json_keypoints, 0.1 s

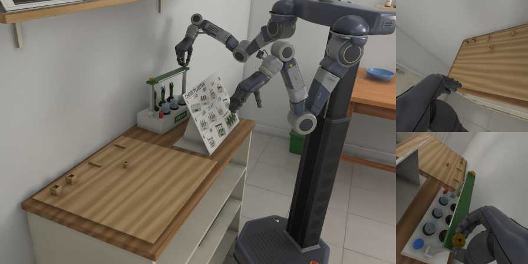R 410 -582 279, 0 0 -100, 86 52 0, 20, tips 15 29 124, 24 65 125, 6 64 125, -10 43 56, -22 42 51. L 429 146 325, 0 0 -100, -100 0 0, 96, tips 15 12 123, 21 -106 124, 4 -106 125, -13 -107 122, -28 -104 102. Base. Camera 1070 1238 835, -34 -83 -45, -93 36 5
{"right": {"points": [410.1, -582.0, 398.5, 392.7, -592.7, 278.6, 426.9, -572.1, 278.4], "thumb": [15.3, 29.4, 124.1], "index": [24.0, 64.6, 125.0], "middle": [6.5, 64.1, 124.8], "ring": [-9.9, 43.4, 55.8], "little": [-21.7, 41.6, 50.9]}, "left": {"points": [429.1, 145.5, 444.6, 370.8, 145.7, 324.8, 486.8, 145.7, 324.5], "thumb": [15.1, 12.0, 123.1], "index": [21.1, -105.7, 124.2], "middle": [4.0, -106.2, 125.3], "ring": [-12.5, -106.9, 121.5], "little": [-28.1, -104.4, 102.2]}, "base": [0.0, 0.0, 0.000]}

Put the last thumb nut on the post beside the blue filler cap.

{"right": {"points": [410.3, -582.4, 396.9, 399.3, -589.3, 276.9, 420.7, -576.4, 276.8], "thumb": [16.8, 41.4, 121.1], "index": [22.5, 58.6, 123.3], "middle": [6.5, 60.1, 123.7], "ring": [-10.0, 43.7, 55.5], "little": [-21.4, 41.6, 50.9]}, "left": {"points": [429.2, 145.6, 444.6, 371.0, 145.8, 324.7, 487.0, 145.8, 324.5]}, "base": [-0.1, -0.1, 0.000]}
